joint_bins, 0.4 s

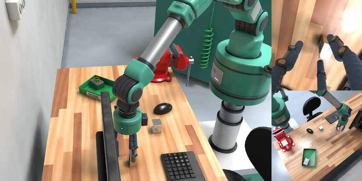R joints -38 51 10 65 0 53 -113, 753 561 65, 0 1 -100, -49 -87 -1, 62. Torso joints 167. Camera 859 1333 894, -14 -81 -57, -99 15 3

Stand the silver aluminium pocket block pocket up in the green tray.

128 129 128 128 128 127 128 123 128
